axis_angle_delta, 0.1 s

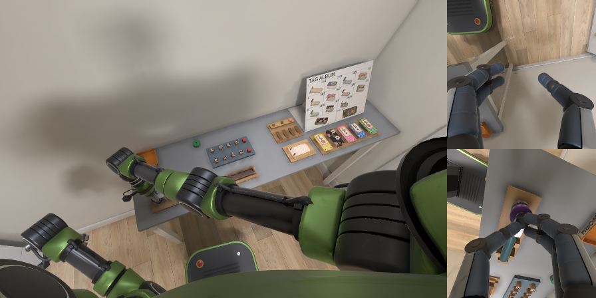R 421 219 101, 1 1 -100, 84 54 1, 4, tips 0 -10 142, 12 12 146, -12 10 145. L 293 501 132, 0 0 -100, 15 99 0, 51, tips 0 34 145, 12 -33 146, -12 -33 146. Base. Camera 98 -13 922, 50 -12 -86, -22 -97 0

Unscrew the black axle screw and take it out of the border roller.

right position: -0.2 0.0 -0.2; rotation: -0.01 0.01 1.00 38.0; gripper: 0.0; thumb: 0.0 1.0 -0.4; index: 0.0 -1.0 -0.4; middle: 0.0 -0.9 -0.4
left position: 0.0 0.0 0.0; rotation: -0.91 -0.41 0.03 0.1; gripper: 5.0; thumb: 0.0 0.0 0.0; index: 0.0 0.0 0.0; middle: 0.0 0.0 0.0
base: 0.0 0.0 0.0
